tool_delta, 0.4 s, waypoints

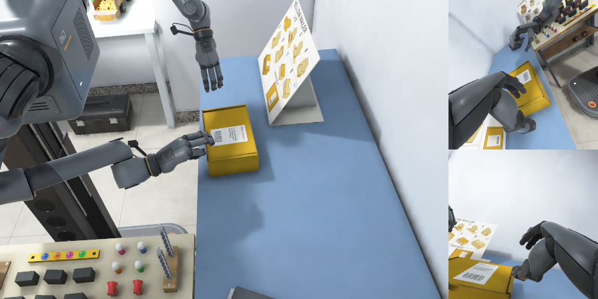R -124 774 755, 69 51 52, 64 -76 -11, 49, tips 17 14 123, 27 80 125, 6 80 124, -13 41 67. L -118 768 1051, 0 100 0, -26 0 97, 61, tips 16 -8 124, 27 -85 124, 6 -85 125, -16 -85 121. Base. Camera 932, -6 72 69, 100 8 0

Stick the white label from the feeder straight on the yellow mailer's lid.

R500499501500500500499t500500500i500500500m500500500r500500499 L495528494500501497501t500500500i500500500m500500500r500500500 B500500500
